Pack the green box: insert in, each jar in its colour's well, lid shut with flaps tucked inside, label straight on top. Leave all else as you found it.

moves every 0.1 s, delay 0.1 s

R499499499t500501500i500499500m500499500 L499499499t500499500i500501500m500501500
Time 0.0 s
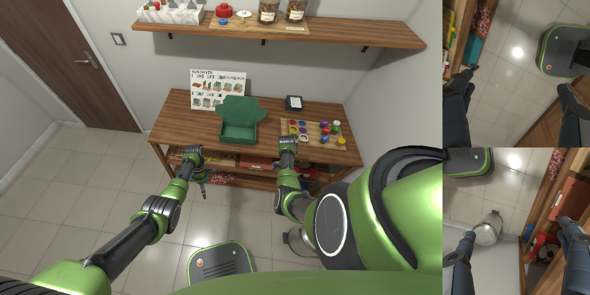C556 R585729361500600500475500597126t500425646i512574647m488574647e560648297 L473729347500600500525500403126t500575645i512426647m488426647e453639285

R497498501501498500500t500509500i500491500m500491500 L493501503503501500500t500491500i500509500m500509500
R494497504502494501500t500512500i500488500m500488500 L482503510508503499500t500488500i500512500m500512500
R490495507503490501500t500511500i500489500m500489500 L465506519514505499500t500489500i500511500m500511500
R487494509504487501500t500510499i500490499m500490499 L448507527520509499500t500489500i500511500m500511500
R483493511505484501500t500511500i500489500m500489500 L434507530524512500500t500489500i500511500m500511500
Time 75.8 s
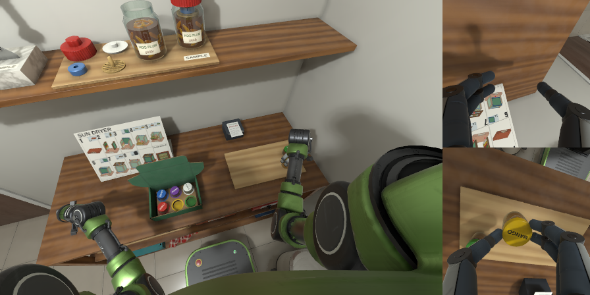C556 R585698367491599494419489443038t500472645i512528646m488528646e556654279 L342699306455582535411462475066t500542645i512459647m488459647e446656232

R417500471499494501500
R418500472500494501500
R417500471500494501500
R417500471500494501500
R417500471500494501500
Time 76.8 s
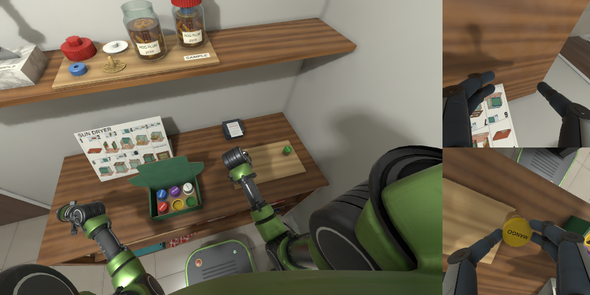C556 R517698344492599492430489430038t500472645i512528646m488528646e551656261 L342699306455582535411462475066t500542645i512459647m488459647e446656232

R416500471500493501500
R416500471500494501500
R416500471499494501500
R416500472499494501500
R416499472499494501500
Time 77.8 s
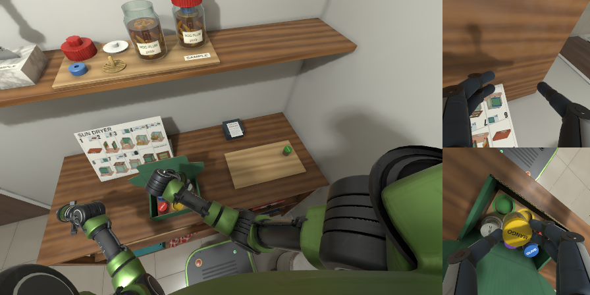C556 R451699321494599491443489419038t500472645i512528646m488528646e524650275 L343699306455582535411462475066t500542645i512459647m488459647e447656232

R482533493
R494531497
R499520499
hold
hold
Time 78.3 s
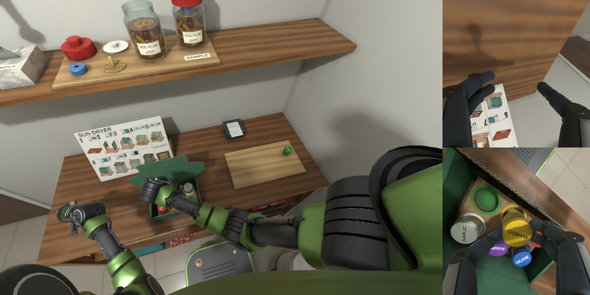C556 R444710319494599490445488418038t500472645i512528646m488528646e517648276 L343699306455582535411462475066t500542645i512459647m488459647e446656232

R501500499
hold
hold
hold
R502499500
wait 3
R503503499500500501500
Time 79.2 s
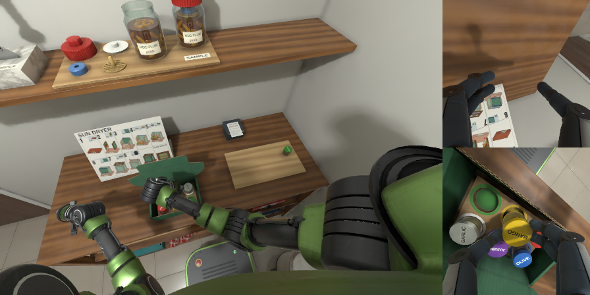C556 R444710319493599490445488418038t500472645i512528646m488528646e517648276 L343699306455582535411462475066t500542645i512459647m488459647e446656232

R504508498t500509499i500491498m500492498
R504512498
R503514498500500501500
R502516498
R501515499
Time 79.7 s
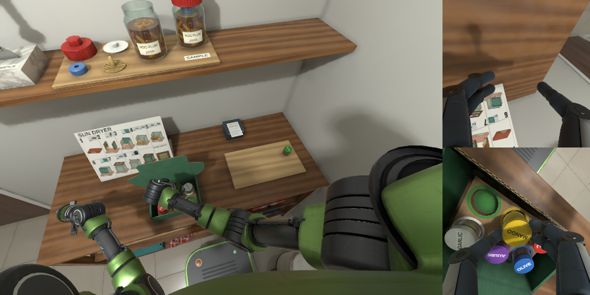C556 R445715319492599490445487418038t500472646i512527646m488528646e518648276 L343699306455582535411462475066t500542645i512459647m488459647e446656232

R501511499
hold
hold
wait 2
Rt500507498i500494498m500494498
Rt500502500i500498500m500498500
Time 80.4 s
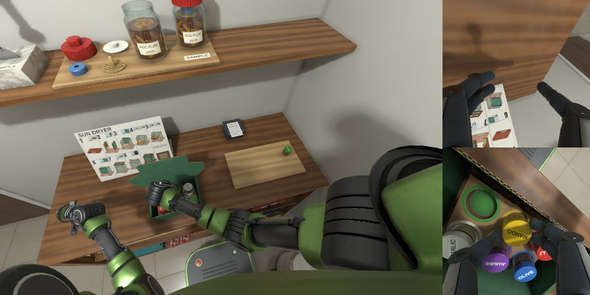C556 R445718319492599490445487418038t500472646i512527646m488528646e518648276 L343699306455582535411462475066t500542645i512459647m488459647e446656232

Rt500499500i500501500m500501500
Rt500498500i500502500m500502500
Rt500497500i500503500m500503500
Rt500497500i500504500m500504500
Rt500497500i500503500
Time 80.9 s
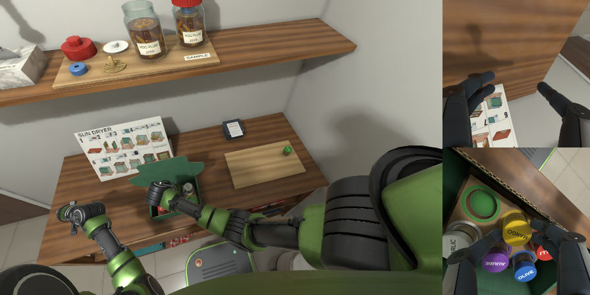C556 R445718319492599490445487418044t500469646i512530647m488530646e518648276 L343699306455582535411462475066t500542645i512459647m488459647e446656232

Rm500501500
R501497500
R501483499
R503469500
R513462505500501500500
R528464513500502499500
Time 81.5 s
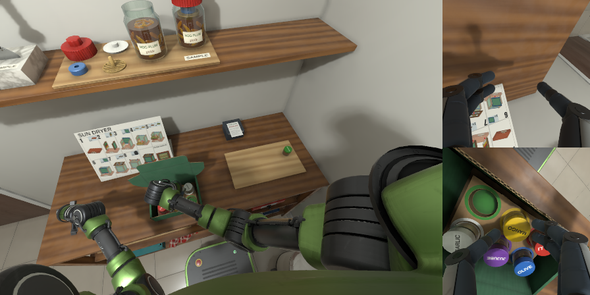C556 R445714319492599490445487418048t500466646i512532647m488532646e519649276 L343699306455582535411462475066t500542645i512459647m488459647e447656232

R547475522501504499500
R561486530501506499500
R571495535501507499500
R575498537501507498500
R576499537501507498500
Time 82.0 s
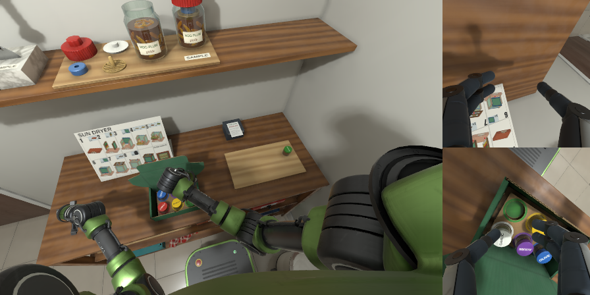C556 R463705328492599491440488421048t500466646i512532647m488532646e530652274 L343699306455582535411462475066t500542645i512459647m488459647e446656232

R576499536502507498500
R576499536502507498500
R576500537502507498500
R576500537502508498500
R576499537502508498500
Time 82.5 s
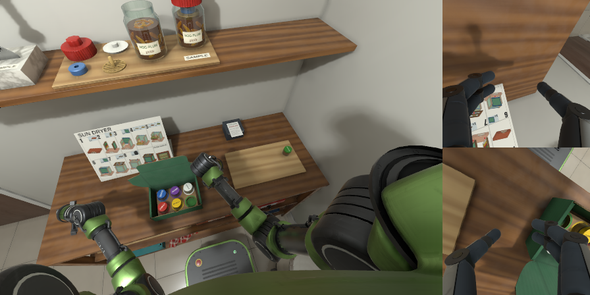C556 R493704344493600493432490427048t500466646i512532647m488532646e543655271 L342699306455582535411462475066t500542645i512459647m488459647e446656232

R576499537502507498500
R575499537502507498500
R575500537501507498500
R576500537501507497500
R576499538502507497500
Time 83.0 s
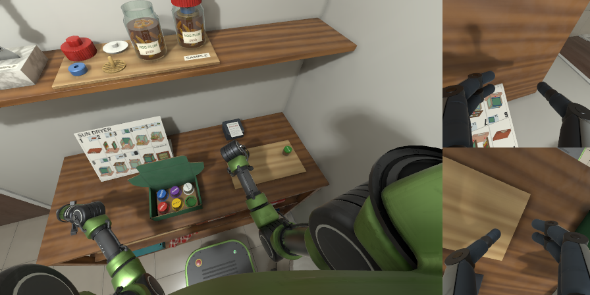C556 R524704360494600495425492435048t500466646i512532647m488532646e547655271 L342699306455582535411462475066t500542645i512459647m488459647e446656232

R576499538502507497500
R576499538502507498500
R576499538502507498500
R576499538502508498500
R576499538502508498500
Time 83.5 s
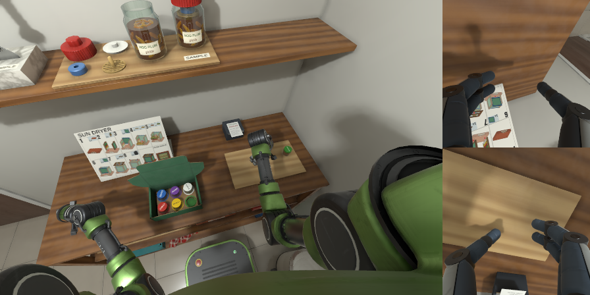C556 R555704375496600497418495443048t500466646i512532647m488532646e549654281 L342699306455582535411462475066t500542645i512459647m488459647e446656232

R576498539502507498500
R575498538502507498500
R571498536502507498500
R565498532501506498500
R553498527501505498500
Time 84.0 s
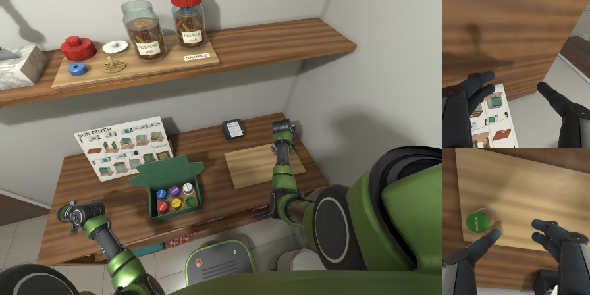C556 R585704391498600499413498451048t500466646i512532647m488532646e557648297 L342699306455582535411462475066t500542645i512459647m488459647e446656232

R541498520501504498500
R525499512
hold
hold
hold
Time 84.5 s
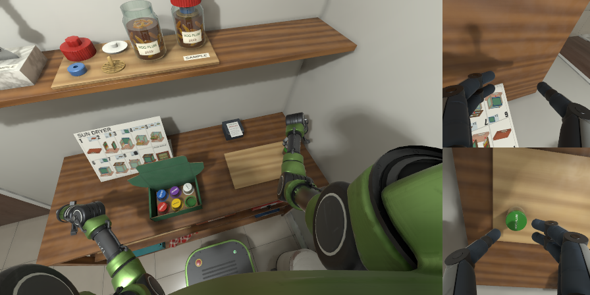C556 R601704399500600500410500456048t500466646i512532647m488532646e563642308 L342699306455582535411462475066t500542645i512459647m488459647e446656231

hold
hold
hold
R498499499
hold
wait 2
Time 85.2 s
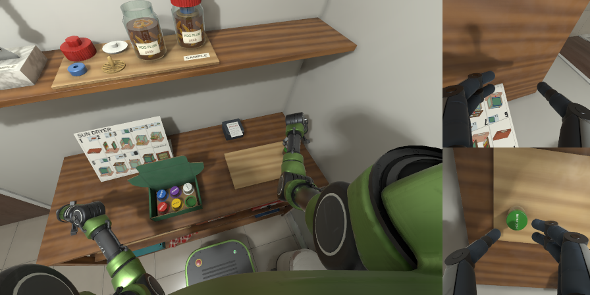C556 R601704399500600500410500456048t500466646i512532647m488532646e563642308 L342699306455582535411462475066t500542645i512459647m488459647e446656231

hold
R500510499t500496500i500504500m500504500
R499520499
R499525499m500504500
R499524499
R500523499
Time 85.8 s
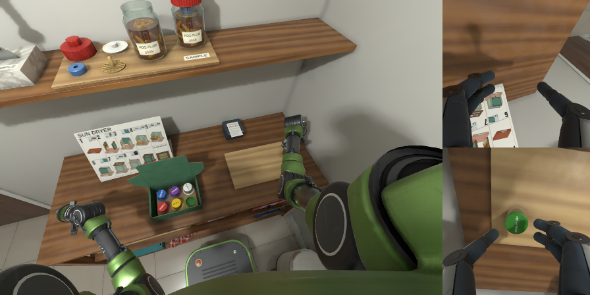C556 R601709399500600500410500456055t500463646i512535647m488535646e563642308 L342699306455582535411462475066t500542645i512459647m488459647e446656232

R500521499
R500514499
R500507499
hold
hold
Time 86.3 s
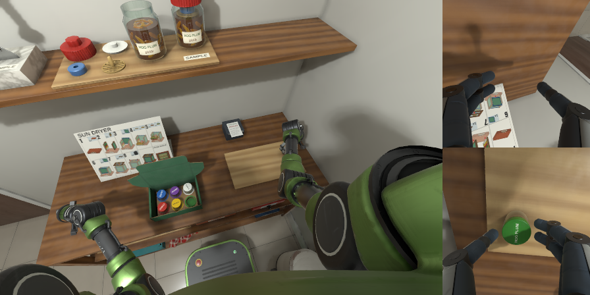C556 R601717399500600500410500456056t500463646i512536647m488536646e563641310 L342699306455582535411462475066t500542645i512459647m488459647e446656231

hold
Rt500505500i500496500m500496500
Rt500512500i500488500m500488500
Rt500512500i500488500
Ri500489500m500489500
Rt500502499i500500499m500500499
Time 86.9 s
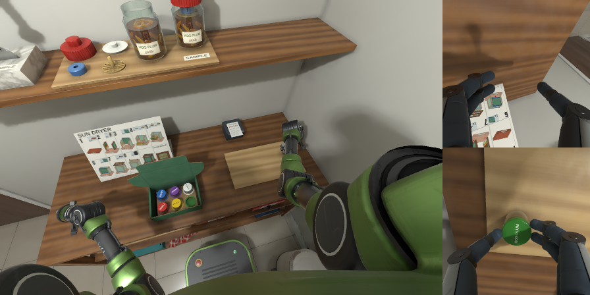C556 R601717399500600500410500456040t500471646i512528647m488528647e563641310 L342699306455582535411462475066t500542645i512459647m488459647e446656231

Rt500507497i500497498m500497498
Rt500511496i500495498m500495498
hold
R500496499t500510497i500491498m500491498
R500482499
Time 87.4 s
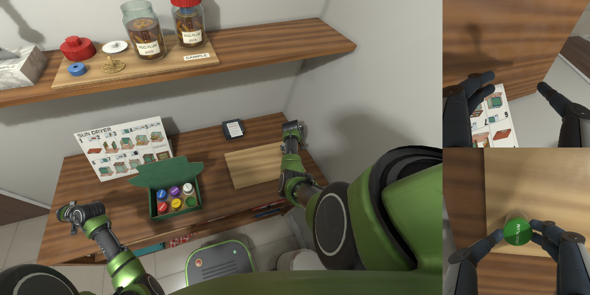C556 R601717399500600500410500456038t500473645i512528646m488529646e563641310 L342699306455582535411462475066t500542645i512459647m488459647e446656231

R499466499t500509498
R498452498
R493446495
R476456485500498500500
R456470476500496500500
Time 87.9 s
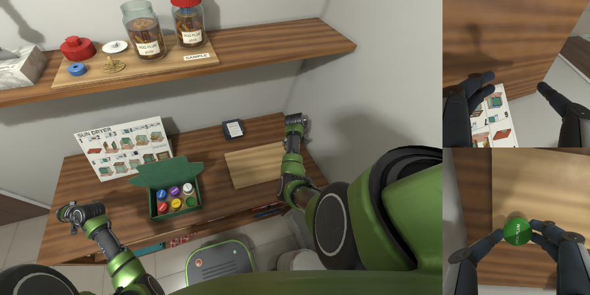C556 R600702398500600500410500456038t500473645i512528646m488528646e562643307 L342699306455582535411462475066t500542645i512459647m488459647e446656231

R439485466500494500500
R430493461500494500500
R425497458499493500500
R424498458499493501500
R423499458499493501500
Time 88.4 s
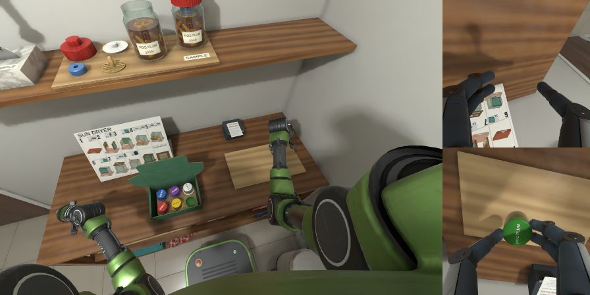C556 R574697385501600501414501449038t500473645i512528646m488528646e554651292 L342699306455582535411462475066t500542645i512459647m488459647e446656232

R424500458500493501500
R423500458500493500500
R423500458500493501500
R423500458499494501500
R423500458499494501500
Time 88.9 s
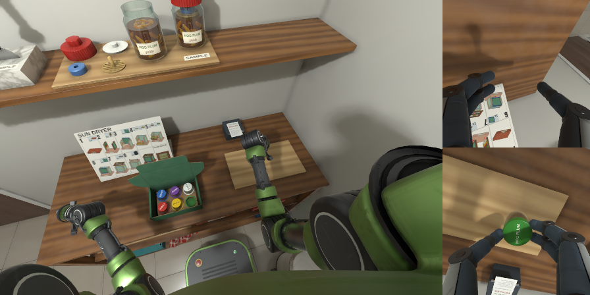C556 R543697368501600501420501441038t500473645i512528646m488528646e548655275 L342699306455582535411462475066t500542645i512459647m488459647e446656232

R424500458499493500500
R423500459500493501500
R423501458500493501500
R423500458500493501500
R423500458499493501500
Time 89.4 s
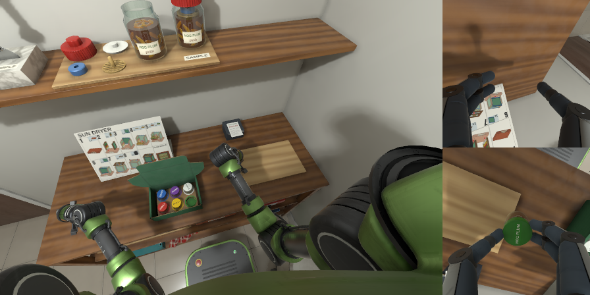C556 R511697351501600501426501433038t500473645i512528646m488528646e546655269 L342699306455582535411462475066t500542645i512459647m488459647e446656232

R423500459499493501500
R423500459499493501500
R423500459499493501500
R424500459500493501500
R427501460500494501500
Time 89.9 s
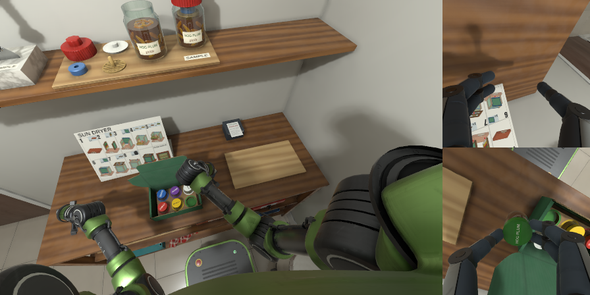C556 R480697334501600500433501426038t500473645i512528646m488528646e539654271 L342699306455582535411462475066t500542645i512459647m488459647e446656232

R440509467500495501500
R457519476
R475530486499498500500
R489535493
R497527497
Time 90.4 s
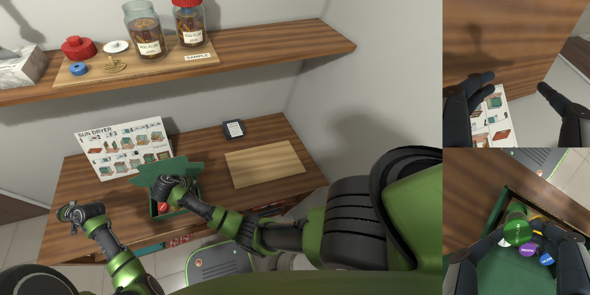C556 R460704324501600500437501423038t500473645i512528646m488528646e527652273 L343699306455582535411462475066t500542645i512459647m488459647e447656232

hold
hold
hold
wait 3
R502499500
R503499500
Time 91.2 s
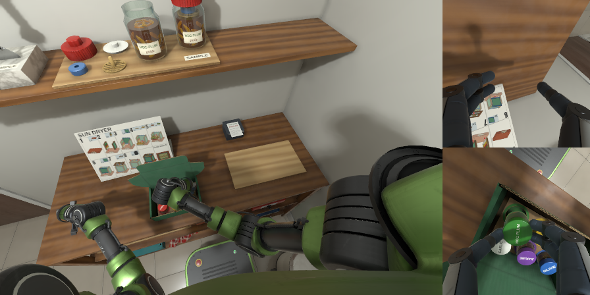C556 R460709323501600500437500422038t500473645i512528646m488528646e527652273 L343699306455582535411462475066t500542645i512459647m488459647e446656232

hold
hold
hold
R502504499500500502500
R504509499499500503500
R504514498
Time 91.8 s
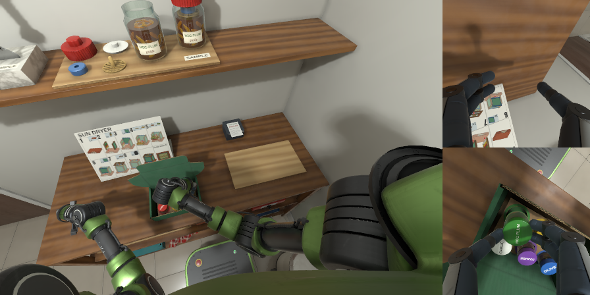C556 R460710323500600500437500422038t500473645i512528646m488528646e527652273 L342699306455582535411462475066t500542645i512459647m488459647e446656232

R504516499
R502517499
R501517500
R501512499
hold
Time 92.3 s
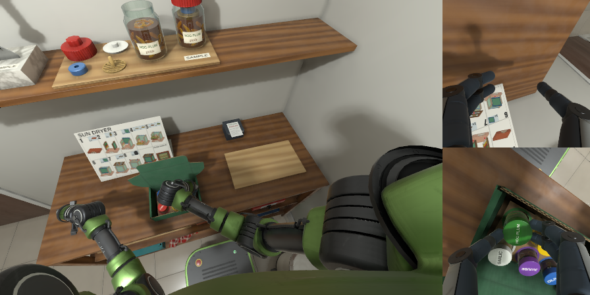C556 R461716323498600499437498422038t500473645i512528646m488528646e528652273 L342699306455582535411462475066t500542645i512459647m488459647e446656232

hold
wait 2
Rt500504499i500495499m500495499
Rt500501500i500499500m500499500
Rt500499500i500502500m500502500
Rt500498500i500503500m500503500
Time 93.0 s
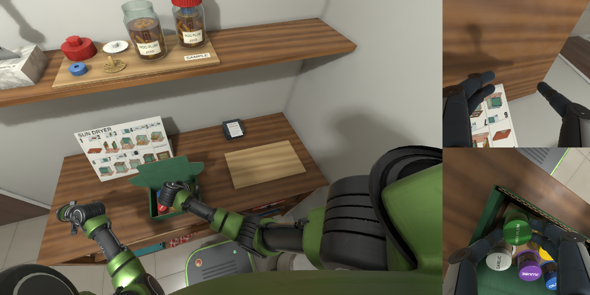C556 R461718323498600499437498422039t500472645i512528646m488528646e528652273 L342699306455582535411462475066t500542645i512459647m488459647e446656232

Rt500497500i500503500m500503500
hold
Rt500497500m500501500
hold
R501494500
R501484500t500498500
R501473500
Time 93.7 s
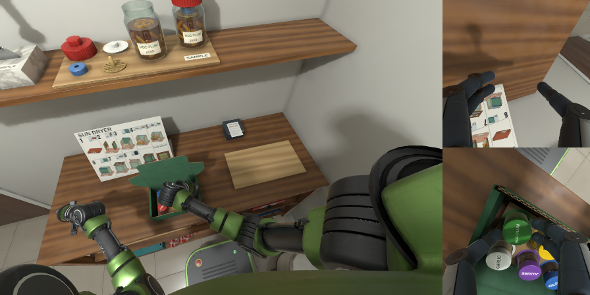C556 R461718323498600499437498422046t500468645i512532646m488532646e528652273 L343699306455582535411462475066t500542645i512459647m488459647e446656232

R501465499
R501464499i500501500m500501500
R501466499
R501473499
hold
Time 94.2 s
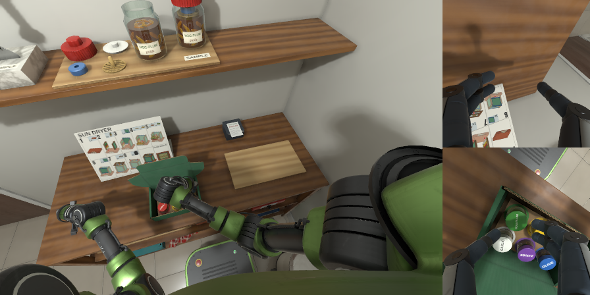C556 R461705323498600499437498422048t500467645i512532646m488532646e529652273 L342699306455582535411462475066t500542645i512459647m488459647e446656232

hold
hold
hold
hold
B499504503
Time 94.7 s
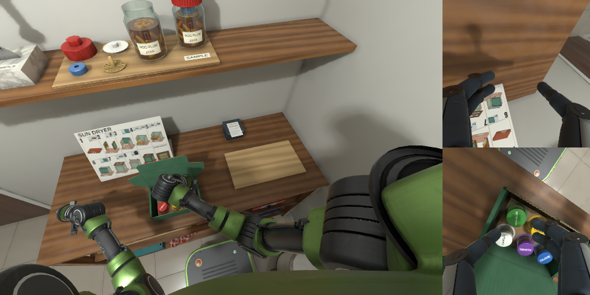C556 R461701323498600499437498422048t500467645i512532646m488532646e528652273 L342699306455582535411462475066t500542645i512459647m488459647e446656232

B495515513
R500499499 B490529526
B487540536
B485545541
B485544539
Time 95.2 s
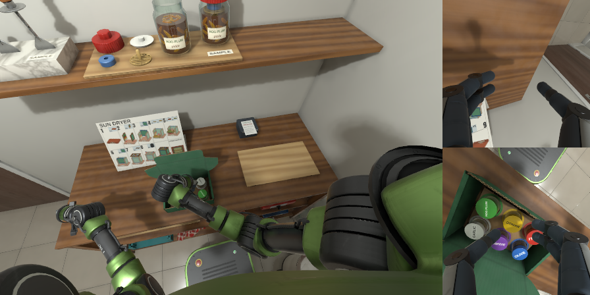C556 R460701322498600499437497422048t500467645i512532646m488532646e530652272 L341698305455582535411461475066t500542645i512459647m488459647e447655233

B488535531
B493521519
hold
hold
hold
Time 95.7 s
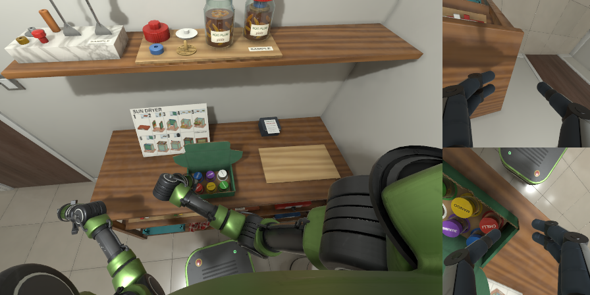C556 R463701324498600499437498422048t500467645i512532646m488532646e531652274 L345699307455582535411462475066t500542645i512459647m488459647e449656233

hold
hold
hold
hold
hold
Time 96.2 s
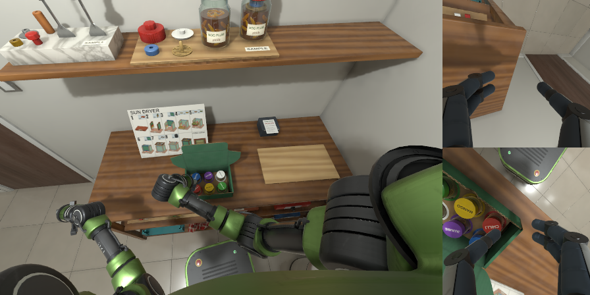C556 R461701323498600499437498422048t500467645i512532646m488532646e529652273 L343699306455582535411462475066t500542645i512459647m488459647e447656232

hold
hold
hold
hold
R512494504501498502500t500502500i500498500m500498500 L513496506500506498500t500497500i500503500m500503500
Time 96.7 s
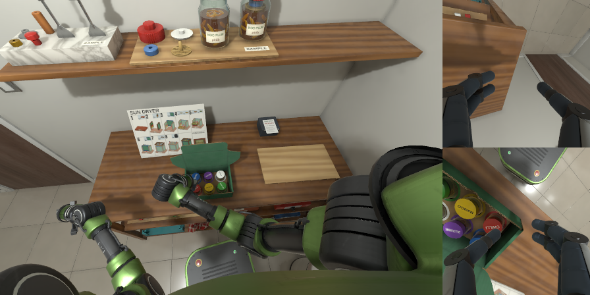C556 R461701323498600499437498422048t500467645i512532646m488532646e528652272 L342699306455582535411462475066t500542645i512459647m488459647e446656232

R525488510502495504500t500504500i500495500m500496500 L528492515499513497500t500489500i500511500m500511500
R540482518503493506500t500504500m500496500 L545486525498521495500t500488500i500512500m500512500
R550478522504491508500t500504500i500495500m500496500 L558482532497526493500t500488500i500512500m500512500
R557474525505490509500t500504500i500495500m500496500 L566480537497530492500t500499500i500501500m500501500
R561472527505488510500t500504500i500495500m500496500 L569479541497533491500t500492498i500507498m500507498
